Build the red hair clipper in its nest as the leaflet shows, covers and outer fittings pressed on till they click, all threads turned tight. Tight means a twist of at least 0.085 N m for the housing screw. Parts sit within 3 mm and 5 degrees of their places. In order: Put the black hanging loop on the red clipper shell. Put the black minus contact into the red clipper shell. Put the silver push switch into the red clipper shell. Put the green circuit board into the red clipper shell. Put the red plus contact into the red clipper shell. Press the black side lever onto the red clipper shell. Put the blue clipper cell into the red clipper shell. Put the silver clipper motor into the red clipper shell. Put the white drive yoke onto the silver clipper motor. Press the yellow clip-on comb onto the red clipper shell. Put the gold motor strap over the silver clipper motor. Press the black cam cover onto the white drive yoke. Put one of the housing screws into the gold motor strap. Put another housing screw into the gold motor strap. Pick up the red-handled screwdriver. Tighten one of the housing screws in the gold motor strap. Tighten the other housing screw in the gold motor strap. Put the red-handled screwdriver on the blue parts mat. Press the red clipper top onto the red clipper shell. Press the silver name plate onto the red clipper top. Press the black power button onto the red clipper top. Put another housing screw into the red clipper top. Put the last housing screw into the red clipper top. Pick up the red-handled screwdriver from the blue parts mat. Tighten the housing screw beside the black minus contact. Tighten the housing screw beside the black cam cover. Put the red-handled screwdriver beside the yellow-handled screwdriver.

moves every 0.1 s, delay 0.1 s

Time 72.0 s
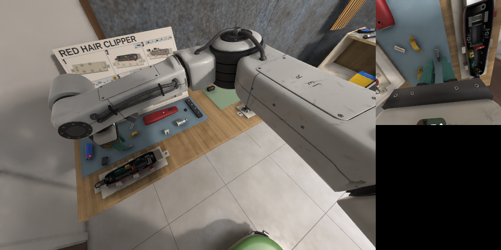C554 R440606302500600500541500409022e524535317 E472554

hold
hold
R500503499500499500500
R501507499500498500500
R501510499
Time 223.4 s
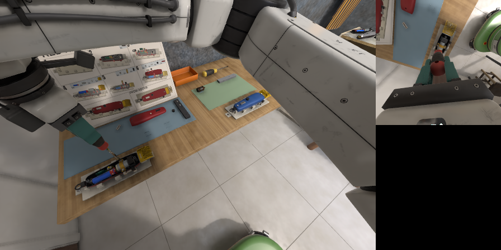C554 R443564288501600501593500463031e523517316 E472554

R501500500500441500500e500509501
R502499500500441500500e501506501
R502499500500442500500
R501500500500442500500e505492501
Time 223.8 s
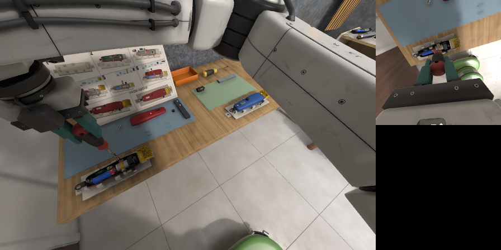C554 R444564288500600501588500547031e524519316 E472554

R500501500500445500500e503489500
R501502501500465500500
R500506500499491500500
R500505500500520500500
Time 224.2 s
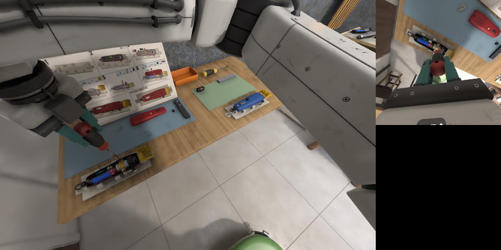C554 R444565288499600501535500594031e525518317 E472554

R500505499500542500500e499494499
R500505499500553500500e500492499
R500505499500556500500e499495499
R499505499500556499500e499496499
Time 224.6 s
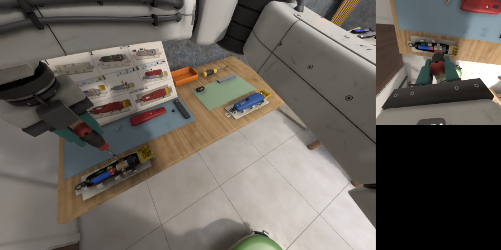C554 R444565288499600501575500566031e525516316 E472554

R499505500500556499500e498493498
R499505500500556500500e498493498
R500505500500556500500e500494499
R500505500500555500500e498492498
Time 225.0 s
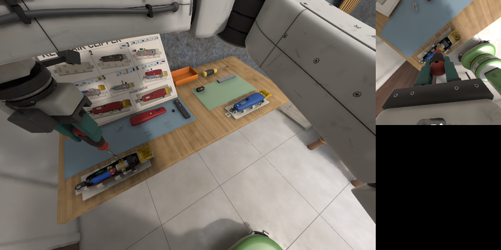C554 R443565288500600501600500492031e524513316 E472554

R500505500500555499500e499492498
R499505501500556499500e499493498
R500505501500556499500e500496499
R500505501500556500500
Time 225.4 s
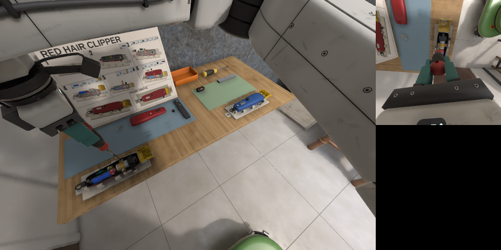C554 R443565288501600500564500423031e524509315 E472554

R501505501500556499500
R500505501500556499500
R501505501500556499500
R501505501500556500500e501491498
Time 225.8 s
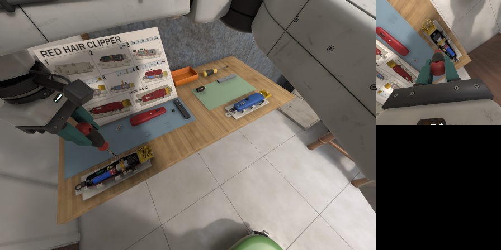C554 R442565288501600500488500401031e524507314 E472554

R502505501500556500500e501488497
R502505500500555499500e502488497
R502505500500552499500e501490497
R501505500500534499500e501495499
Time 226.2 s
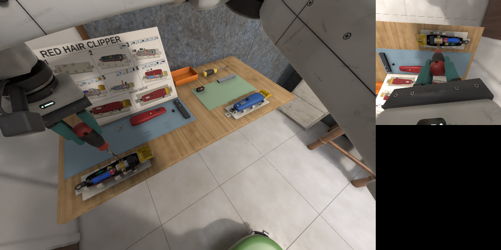C554 R443565289500600499421500439031e525501313 E472554

R501505500500515500500e500499500
hold
hold
R500503500499499499490
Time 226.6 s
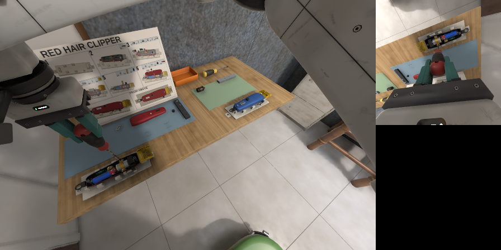C554 R443565289500600499407500464031e525500313 E472554

R500501500499497499500
R501497500500497500500
R501493499
R501492500
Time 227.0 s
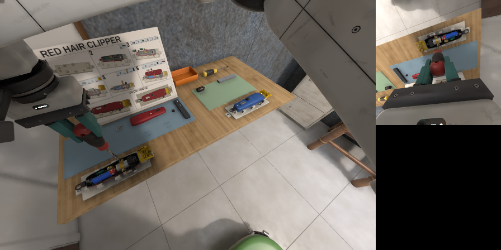C554 R443565289500600499408500461031e525500313 E472554

R500496500
R500499500
hold
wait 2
R500491503500494500500
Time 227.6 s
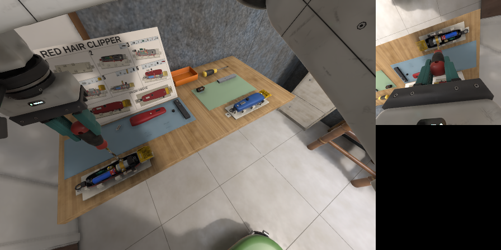C554 R443563289500600499408500461031e526499313 E472554

R500483508500485500500
R501486516500471500500e504501502
R502495522500459500500e505509505
R501499526500453500500e505514506
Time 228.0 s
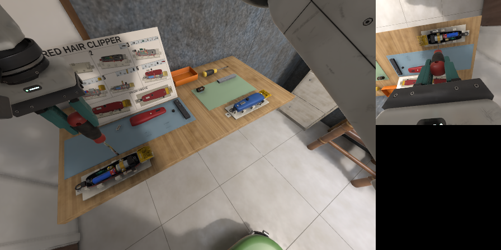C554 R443559292501600499420500441031e526499313 E472554

R501500526500452501500e504515506
R501499526500451501500e505515506
R502499526500451500500e504514505
R501502526501451500500e503514504
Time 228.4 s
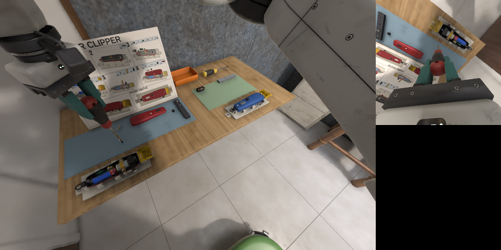C554 R444558303500600499477499403031e529505316 E472554

R501506525501453500500e502512503
R501515519500464500500
R501523512500477500500
R501525505500488501500
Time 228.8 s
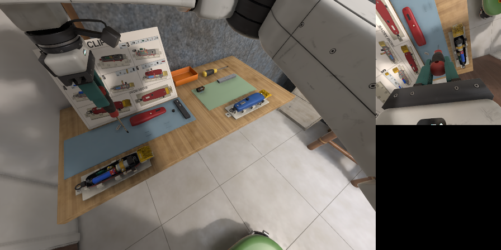C554 R444561314501600499540499408031e529511317 E472554

R500522501
R500517500
R500512500
hold
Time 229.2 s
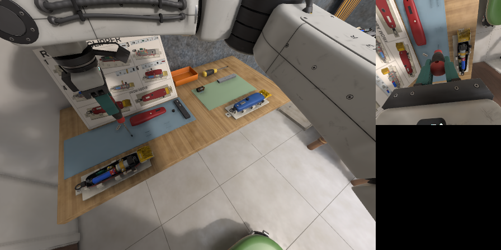C554 R444571315500600499550499413031e530518318 E472554

hold
R495503497500500500507
R489503493e487498496
R479505487
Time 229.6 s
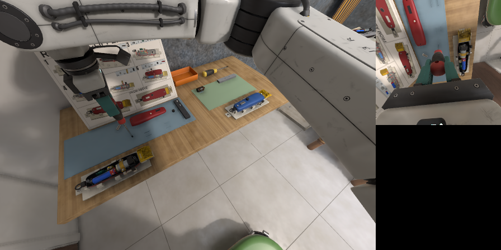C554 R444572315501600500549499413031e529518318 E472554

R473508484499500502507
R469512482500500501507
R467516481
R466521480e466509484
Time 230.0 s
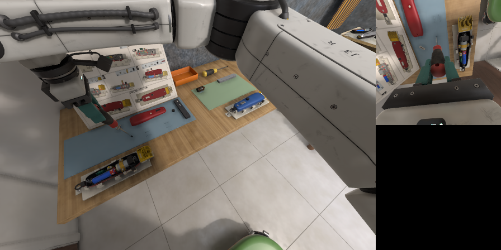C554 R433574309501600500550500413032e519519314 E472554

R467525481
R469529482
R472532484
R475533485
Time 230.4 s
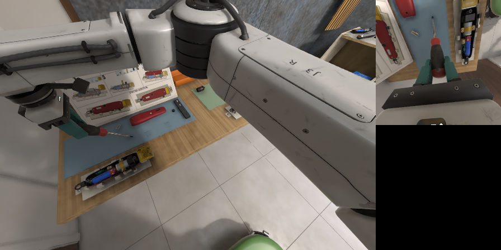C554 R419583301501600500550500413032e505524307 E472554

R478534487e477518483
R482535489e483518485
R486535491e487519487
R490532493e489518489
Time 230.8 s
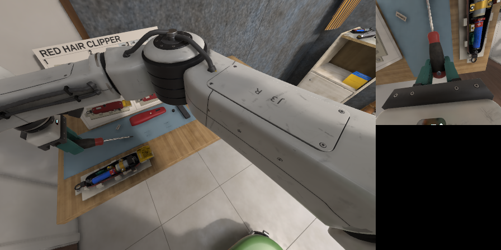C554 R409600295501600500550500413032e494534298 E472554

R493529495e491517491
R496520498e497511495
R498513499
hold
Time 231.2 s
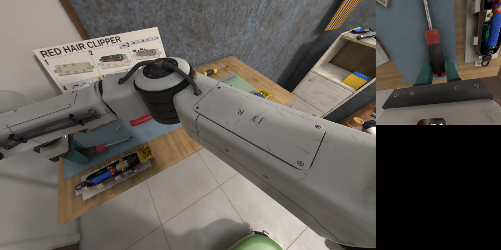C554 R407610293501600500550500413032e492539296 E472554

R500502500
R500500500
hold
R500499500499500500514
hold
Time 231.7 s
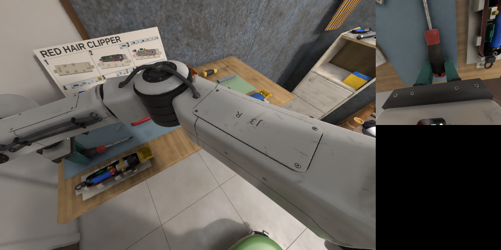C554 R407612293501600500550500413032e491540295 E472554

hold
hold
hold
hold
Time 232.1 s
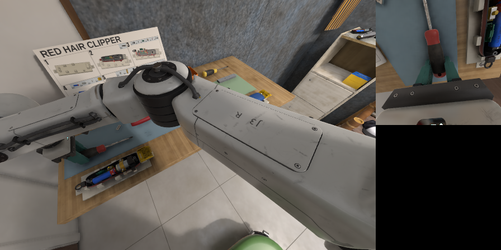C554 R407612293501600500550499413037e491540295 E472554

hold
hold
hold
R500486500
R501473501500502500500
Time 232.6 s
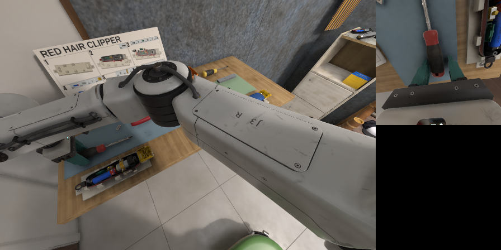C554 R407612293501600500550499413046e491540295 E472554

R507469508500514500500
R515476515500528500515e515485516
R523485524500542500500e523490521
R528495528500550500500e529497523
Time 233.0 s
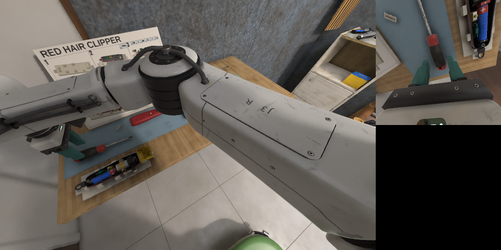C554 R410601297500600500531500405046e495534299 E472554

R530500530500554500500e529501522
R530500529500555499500e528500519
R530499530500555500500e528500518
R530500530500555500500e530501517
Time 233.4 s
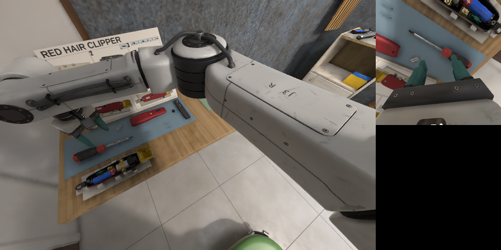C554 R422600309500600500456500410061e508534309 E472554

R530500530500555500500e529500515
R530500530500555499500e527499513
R530499530500555499500e527501511
R529499530500555500500e528503510
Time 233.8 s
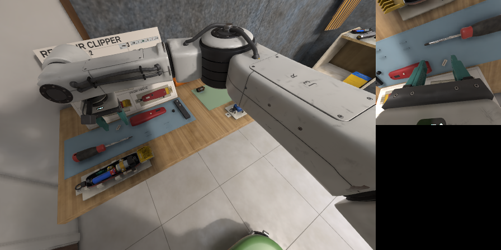C554 R435599322500600500404500471061e520533315 E472554

R529499530500555500500e527500509
R530502530500554499500e527502507
R530502529500553500500e526503507
R528506527501550500500e521504506
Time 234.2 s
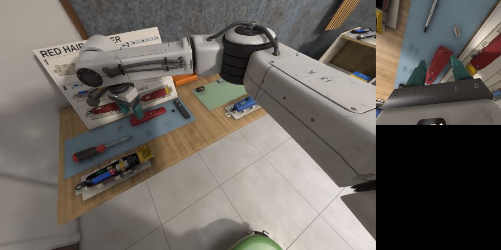C554 R447600335500600499413501549061e532534319 E472554

R519514519500535499500e515508502
R509517510500518500500
R503514503500507500500
hold
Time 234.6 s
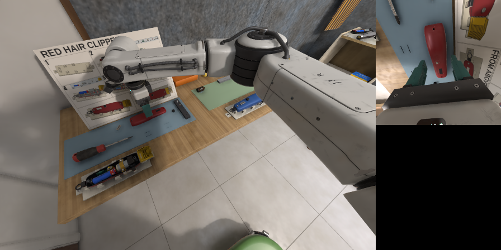C554 R456605343500600499449501586061e538537321 E472554

hold
hold
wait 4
R500504499
R499508499
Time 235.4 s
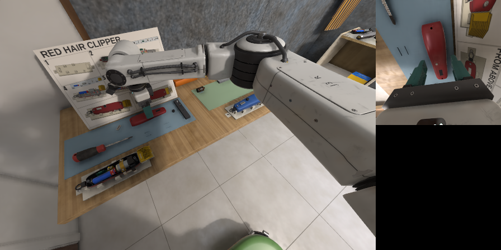C554 R456606344500600500451500587061e538538320 E472554

R499511499
R500511499
R500510499
R500507500
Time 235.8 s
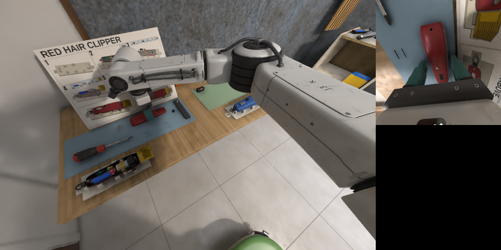C554 R456611343500600500451501587061e538541320 E472554

R500504500
hold
R500500500
R500500500501500500479
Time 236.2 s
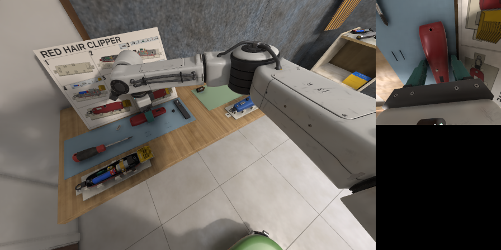C554 R456613343500600500451501587061e537542320 E472554

hold
hold
hold
hold
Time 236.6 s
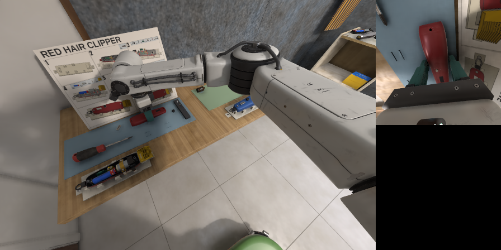C554 R456613343500600500451500587048e538542320 E472554

hold
hold
R500499500500500500491
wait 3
R500486500
R500473498500498501500e504484503
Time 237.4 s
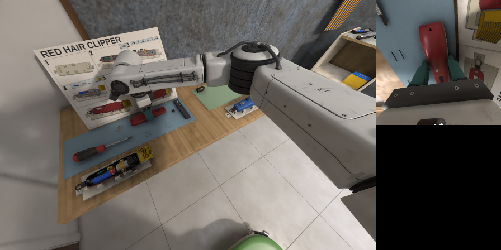C554 R456611343500600500451500587048e538541320 E472554

R498468490500487500500e502480503
R496471481499473500500e502483502
R493482472499460500500e499487501
R492492467500452500500
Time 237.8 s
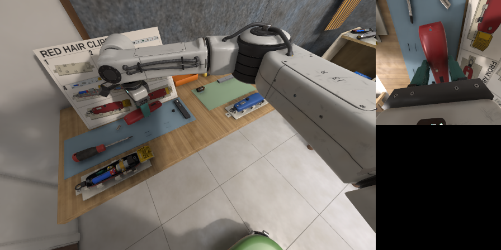C554 R454599336499600500423499564048e539534321 E472554

R491500463500448499500
R491500464500447499500e491499498
R491500464500447500500e490497498
R491500464500447500500e490498498
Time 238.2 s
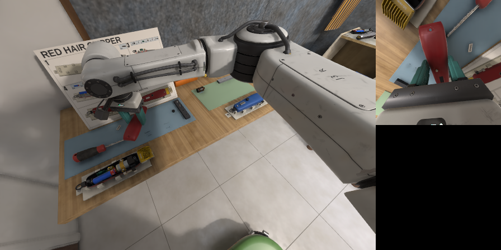C554 R450600322500600501400500501048e536534320 E472554

R491500463499447500500e490497498
R491499463499447500500e487497497
R491498464500447500500e486499496
R490500464500448500500e483497495
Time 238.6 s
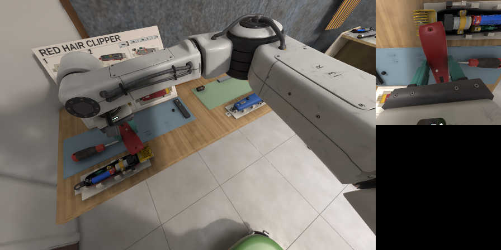C554 R446598307500600500429500430048e532532319 E472554

R491502463500448500500e484497495
R491499464500447500500
R491498464500447500500
R491501465500450500500e482500493
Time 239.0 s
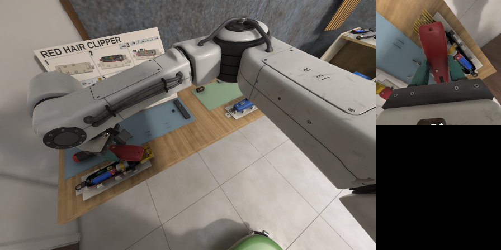C554 R442599289500600500508500400048e523532317 E472554

R493507473500461500500e483501493
R496512483500474500500
R498510491499486500500
hold
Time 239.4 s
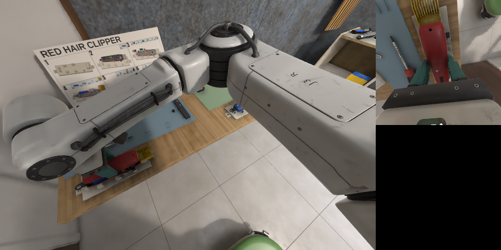C554 R440603281500600500549500413048e518533314 E472554

hold
hold
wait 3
R500502500501500500500
R500504500
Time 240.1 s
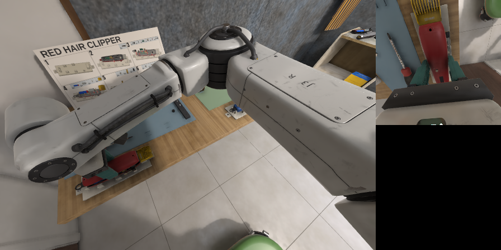C554 R440603281500600500549500413048e518533314 E472554

R501505500
R501505500
R500504500
R500503500
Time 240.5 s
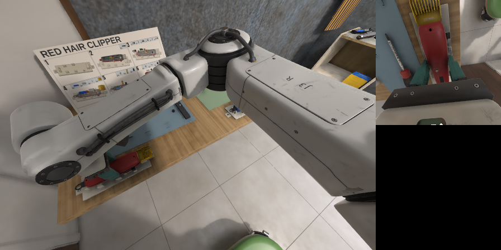C554 R440605281500600500549500413048e518534314 E472554

R500503500
R501503500
hold
hold
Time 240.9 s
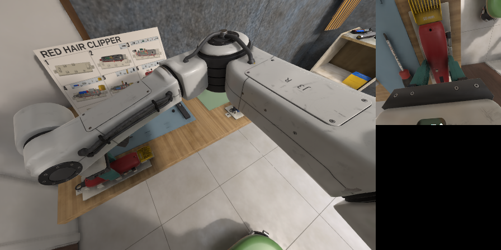C554 R439606281500600500549500413048e518535314 E472554

R501504500
R501506500
R501510500
R501513500
R501514500
hold
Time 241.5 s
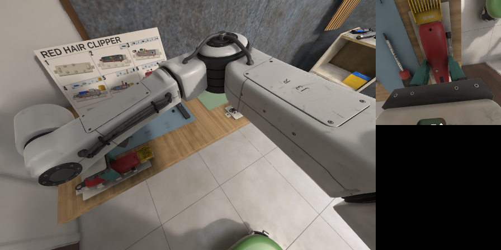C554 R439607281500600500549500413048e518536314 E472554

R501509500
R501505500
R501501500
R501498500
hold
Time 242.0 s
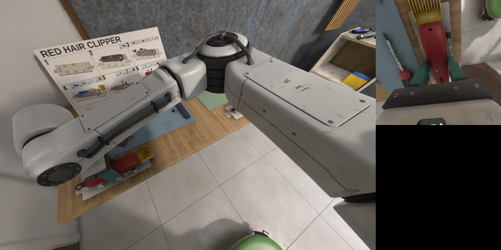C554 R439606281500600501549500413048e518536314 E472554

hold
hold
R501499500500500500511
hold
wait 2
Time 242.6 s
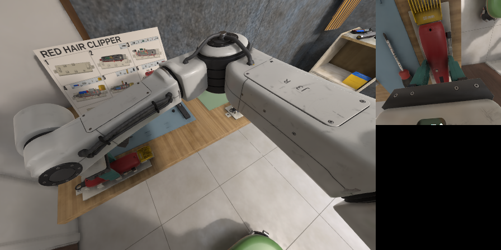C554 R439606281500600500549500413048e518536314 E472554

hold
R500500500
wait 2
R500486500e500487501
R499474503500499500500
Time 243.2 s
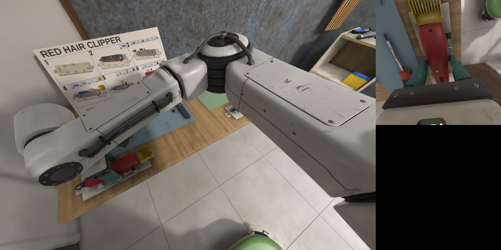C554 R440606281500600500549500413059e518536314 E472554

R495474520500489500500
R489483539500479499465
R485492553500472499500
R483497558500468500500e497497499
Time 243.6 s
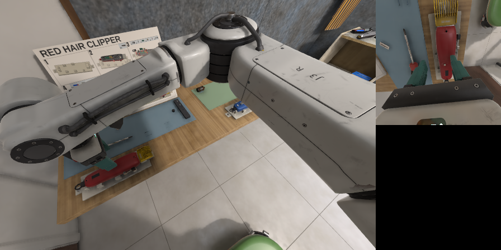C554 R437597289500600500562500422059e519529315 E472554

R483500561500466501500
R483500560500466501500
R486507553501471500500e483504492
R488514542501477500500
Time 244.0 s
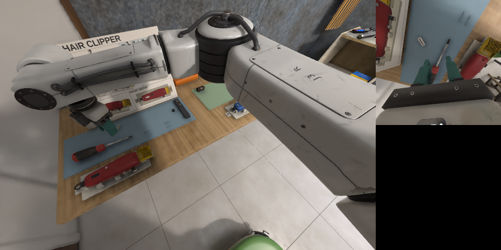C554 R430596315500600499591499459034e516529313 E472554

R493520525501485501500
R497524510
R499516503501498500500
hold
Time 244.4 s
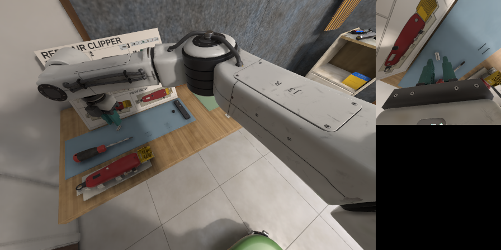C554 R427605327500600500598500481024e511535310 E472554

hold
hold
hold
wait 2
R500504499
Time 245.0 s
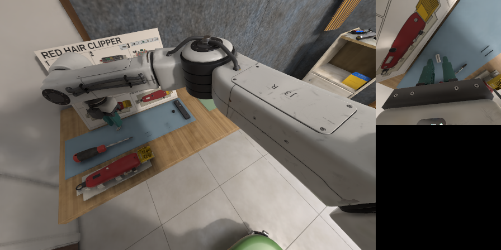C554 R427607327500600500598500482024e510536310 E472554

R499509498
R499512499
R500511500
R501510500500500501500
